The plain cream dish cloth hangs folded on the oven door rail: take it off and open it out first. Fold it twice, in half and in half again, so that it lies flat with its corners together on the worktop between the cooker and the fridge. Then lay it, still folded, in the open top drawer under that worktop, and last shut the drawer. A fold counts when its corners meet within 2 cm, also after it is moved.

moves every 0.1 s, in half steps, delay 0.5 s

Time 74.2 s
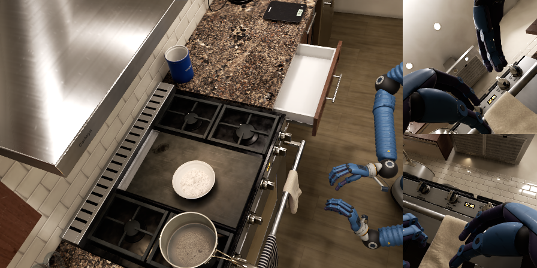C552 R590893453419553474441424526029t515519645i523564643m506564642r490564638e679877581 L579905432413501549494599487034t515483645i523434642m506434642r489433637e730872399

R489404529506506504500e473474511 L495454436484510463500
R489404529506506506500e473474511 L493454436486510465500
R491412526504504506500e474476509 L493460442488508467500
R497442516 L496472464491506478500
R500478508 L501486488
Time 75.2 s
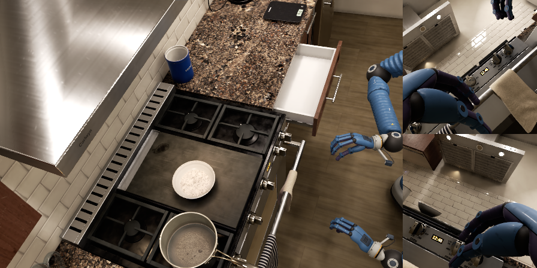C552 R589851467415550485448418523030t515519645i523564643m506564642r490564638e668866590 L580890402437556554543583464037t515484645i523433642m506433642r489432637e735840355

L500496506
hold
hold
hold
hold
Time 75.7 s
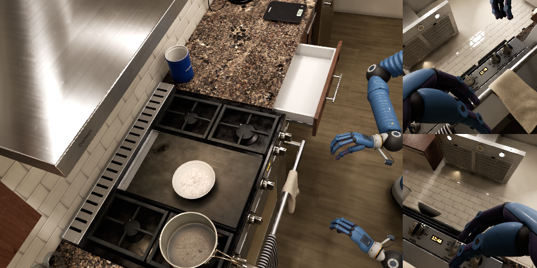C552 R588850467415550485448418522030t515519645i523564643m506564642r490564638e668866590 L580890402438556554543583463037t515484645i523433642m506433642r489432637e735839355

hold
hold
hold
L500496502
hold
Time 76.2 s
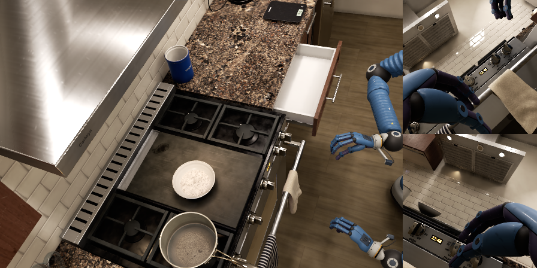C552 R588850467415550485448418522030t515519645i523564643m506564642r490564638e668866590 L580890402438556554543583463037t515484645i523433642m506433642r489432637e735839355

hold
hold
hold
hold
hold
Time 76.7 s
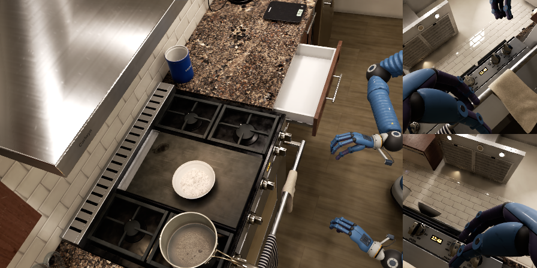C552 R588850467415550485448418522030t515519645i523564643m506564642r490564638e668866590 L580890402438556554543583463037t515484645i523433642m506433642r489432637e735839355

hold
hold
hold
hold
hold
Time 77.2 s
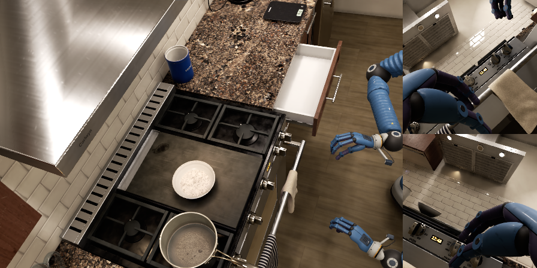C552 R588850467415550485448418522030t515519645i523564643m506564642r490564638e668866590 L580890402438556554543583463037t515484645i523433642m506433642r489432637e735839355

hold
hold
hold
hold
hold
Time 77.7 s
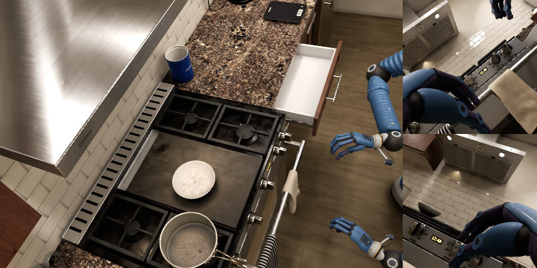C552 R588850467415550485448418522030t515519645i523564643m506564642r490564638e668866590 L580890402438556554543583463037t515484645i523433642m506433642r489432637e735839355

hold
hold
hold
hold
R472518491502506498500
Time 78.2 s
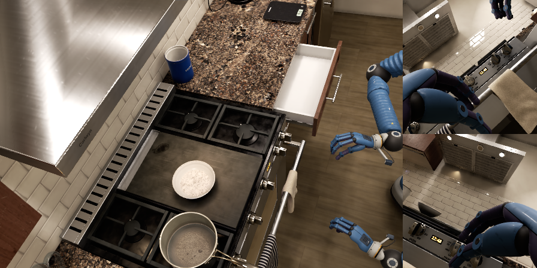C552 R588850467415550485448418522030t515519645i523564643m506564642r490564638e668866590 L580890402438556554543583463037t515484645i523433642m506433642r489432637e735839355

R439540481504510496500e490502452
R429548476506510496500e485498445 L502498500
R429548478506510494500r500501500e485498445
R431546478506510494500e487498439
R431544480506510496500e487496437
R431546480506510496500e487492433 L500494502
R429546478506510494500e484490429
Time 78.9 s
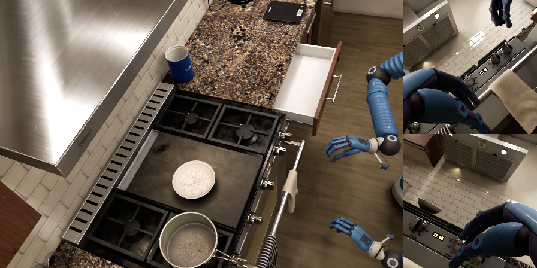C552 R582855465415551489448418523030t515519645i523564643m506564642r490564638e667867585 L580890402438556554543583463037t515484645i523433642m506433642r489432637e735839355

R429546478506512494500e484488425
R435544479506510494500e486486427
R461526488
R488504499500502500500
hold
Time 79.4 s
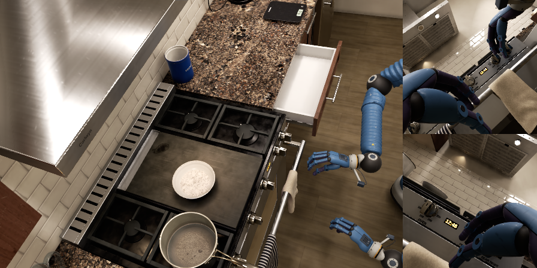C552 R562869459417556501446419524030t515519645i523564643m506564642r489565638e663865570 L580891402438556554543583463037t515484645i523433642m506433642r489432637e735839355

L502496504
hold
hold
hold
R500496504 L502496502
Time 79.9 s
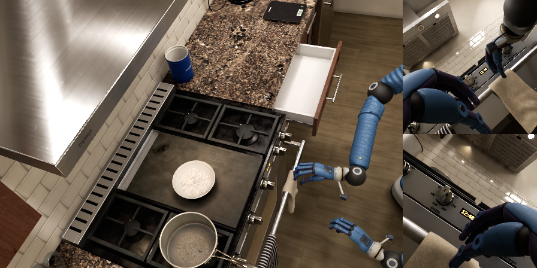C552 R549879455419559509445420524030t515519645i523564643m506564642r489565638e661863557 L580891402438556554543583463037t515484645i523433642m506433642r489432637e735839355

hold
hold
hold
R490506503
R476514505
R472518505
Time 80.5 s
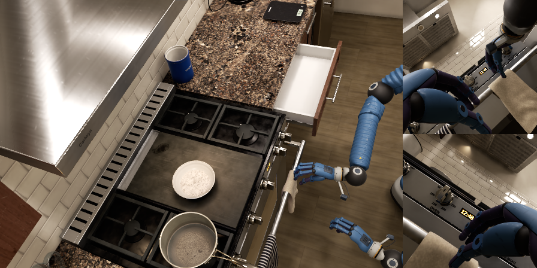C552 R549878455419558509445420524030t515519645i523564643m506564642r489565638e661863557 L580891402438556554543583463037t515484645i523433642m506433642r489432637e735839355

R474516505t500501500i500498500m500498500r500498500
R486508505t500503500i500497499m500499500r500497500
Rt500508500i499495498m500498499r500493500
R502494502t500502500i500497500m500497500r500497500
R504494502t500503500i500497501m500495500r500496500
Rt500503500i500497501
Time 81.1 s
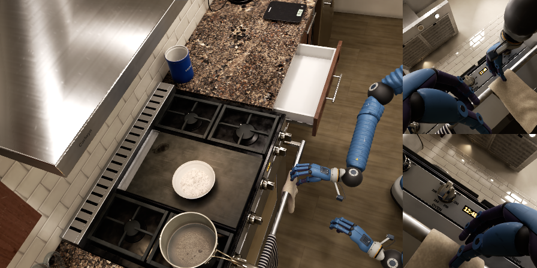C552 R545882456419558509445420524030t515519645i523564643m506564642r489565638e660862555 L580891402438556554543583463037t515484645i523433642m506433642r489432637e735839355

R502496502t500504500i500498499m500499499r500495499
R502496502t500512500i499495498m500497499r500494499
R504496502t501520499i499491496m500495498
Rt501520499m500495498r500496499
R500498504t501518498i499493498m500495498r500496498
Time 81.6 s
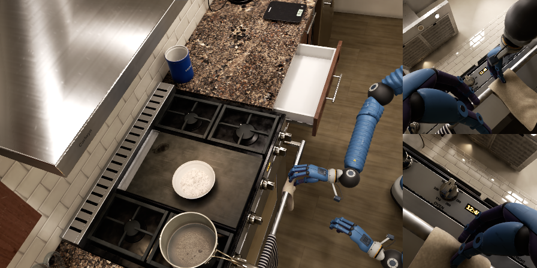C552 R543883456419558509445420524022t515523645i523559642m506561642r489561638e660862554 L580891402438556554543583463037t515484645i523433642m506433642r489432637e735839355

R498498506t501516498i499495499m500494499
R498496506t501516498 L500496502
Rt501516498i499494498m500493498
Rt500517498i499493498m500493498
Rm500493498
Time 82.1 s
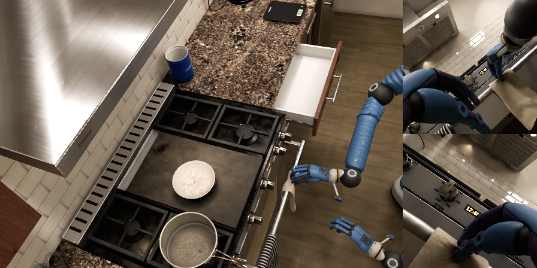C552 R544882455419559509445420524008t515531644i522551640m506557641r489557638e660862554 L580891402438556554543583463037t515484645i523433642m506433642r489432637e735839355

Ri499492498
Rt501517498
Rm499493498
Rt501518498i499492497
hold
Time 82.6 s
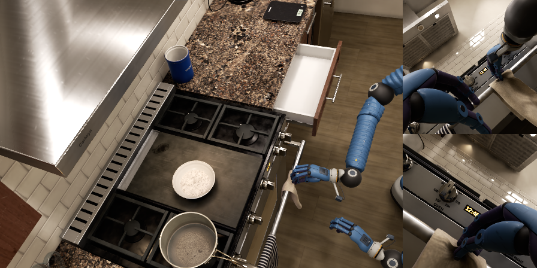C552 R545882456419559508445420524002t516535644i522550640m506555642r489554636e661862554 L580891402438556554543583463037t515484645i523433642m506433642r489432637e735839355

R498494504
R502470500m500493497
R506442496e486486497
R510428491i498491497e484482497
R512424493500500498500e484482497
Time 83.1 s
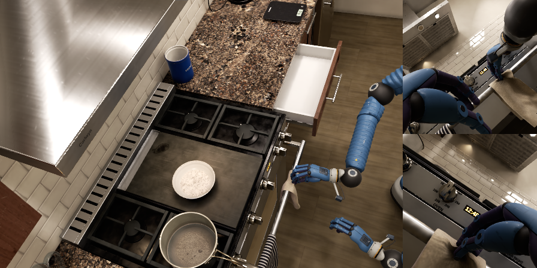C552 R544882456419558508445420524001t516535644i522549641m506554642r489554636e660862555 L580891402438556554543583463037t515484645i523433642m506433642r489432637e735839355

R512412497502500494500e484480499
R512402501506500492500t501518497e480476499 L500496504
R512396503506500492500e476472499
R512398505505500490500m500494497e476470497
R512398507505500490500i498489496e476468495 L502496502
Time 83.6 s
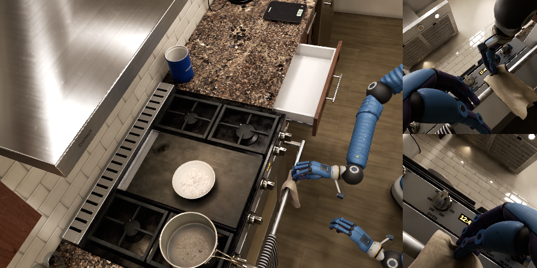C552 R545872455419558509445420524000t516536644i523550641m506552642r489554636e658860555 L580891402438556554543583463037t515484645i523433642m506433642r489432637e735839355

R512394505505498490500m500493498e476464491
R514398505505498490500t501519498e475462489
R512396505505500490500e473460485
R512398505505500490500e473458481
R512408505506500492500e477462481
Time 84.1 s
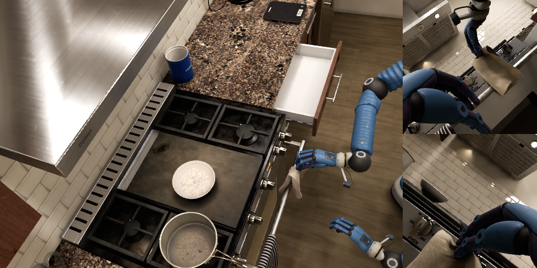C552 R549848454424564511439424521000t516536644i522550642m506552642r489554636e653854556 L580891402438556554543583463037t515484645i523433642m506433642r489432637e735840355

R506442506504500496500
R504480504t501519497
hold
hold
hold
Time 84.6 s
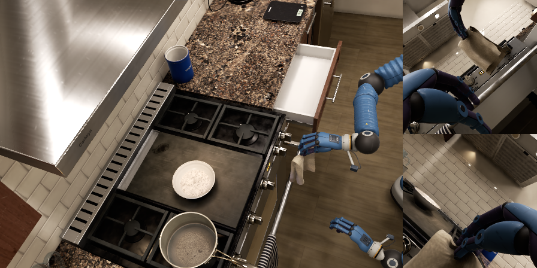C552 R552821455430571514431429516000t516536644i522550642m506551643r489554636e646843554 L580891402438556554543583463037t515484645i523433642m506433642r489432637e735840355

hold
hold
hold
hold
hold
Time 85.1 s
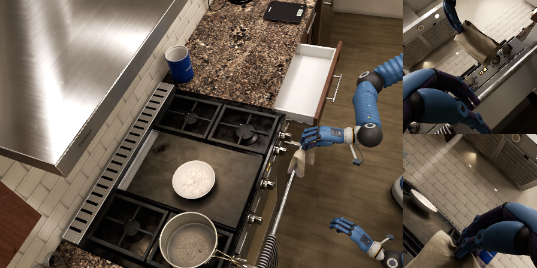C552 R553814456432572515430430515000t516536644i522550642m506551643r489554636e644840553 L580891402438556554543583463037t515484645i523433642m506433642r489432637e735839355

hold
hold
hold
hold
hold
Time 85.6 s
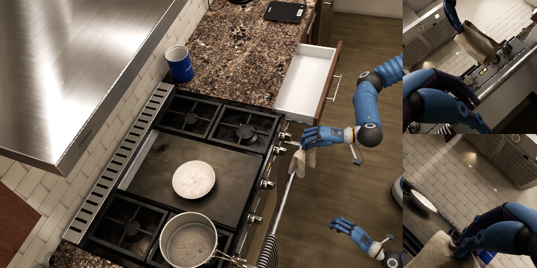C552 R553814456432572515430430515000t516536644i522550642m506551643r489554636e644840553 L580891402438556554543583463037t515484645i523433642m506433642r489432637e735839355

hold
hold
hold
hold
hold
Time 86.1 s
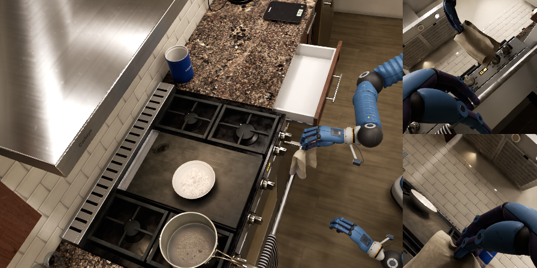C552 R553814456432572515430430515000t516536644i522550642m506551643r489554636e644840553 L580891402438556554543583463037t515484645i523433642m506433642r489432637e735839355

hold
hold
hold
hold
hold
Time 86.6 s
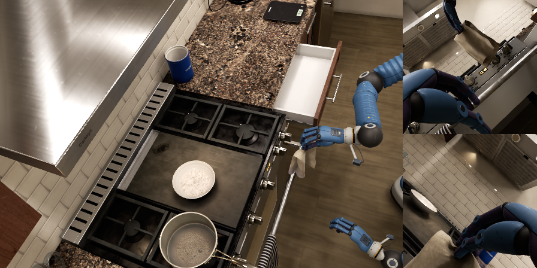C552 R553814456432572515430430515000t516536644i522550642m506551643r489554636e644840553 L580891402438556554543583463037t515484645i523433642m506433642r489432637e735839355

hold
hold
hold
hold
hold
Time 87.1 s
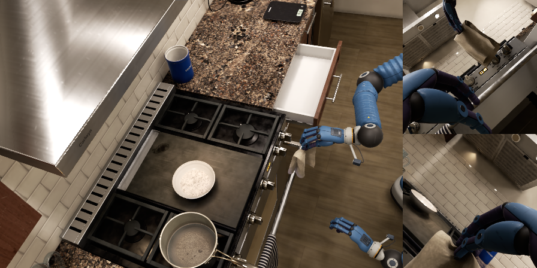C552 R553814456432572515430430515000t516536644i522550642m506551643r489554636e644840553 L580891402438556554543583463037t515484645i523433642m506433642r489432637e735839355

hold
hold
R504476544498506496500
R508456586498510494500e492492542
R509448604498512494500e491488555
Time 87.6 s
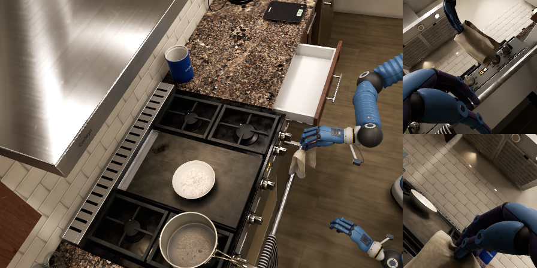C552 R553814456432572515430430515000t516536644i522550642m506551643r489554636e644840553 L580891402438556554543583463037t515484645i523433642m506433642r489432637e735839355

R509448604498514494500e493488550
R509448600500514494500e494486546
R507450598500512494500e494486546
R503452598498512494500e494484548
R499454598498512494500e494484548
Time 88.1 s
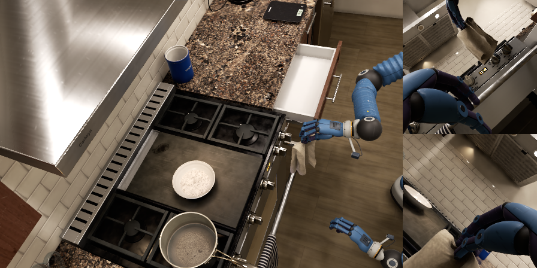C552 R554810464434573517429432518000t516536644i522550642m506551643r489554636e643839558 L580891402438556554543583463037t515484645i523433642m506433642r489432637e735839355

R493460588500498492500e501486558
R484470579499480490500e508492570
R476476573499470490500e512494579
R472480570499466490500e514492579
R467480566499464490500e516488577
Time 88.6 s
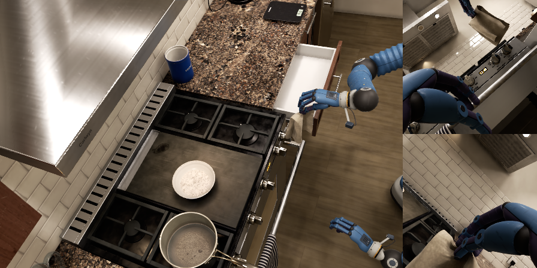C552 R556798491440577522428436528000t516536644i522550642m506551643r489554636e642836573 L580891402438556554543583463037t515484645i523433642m506433642r489432637e735840355

R465480566499464490500e516484575
R465482566497464490500
R465482566497462488500
R467482566499462488500
R469484566499464490500
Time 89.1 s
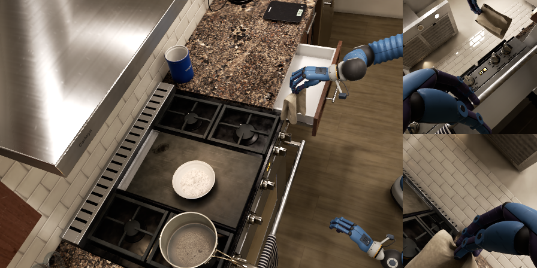C552 R551791512444582512419443515000t516536644i522550642m506551643r489554636e643833593 L580891403438556554543583463037t515484645i523433642m506433642r489432637e735840355

R469488564505462490500
R471490564513462489500
R475492563520462491500
R479494561524460491500
R479496561526460491500
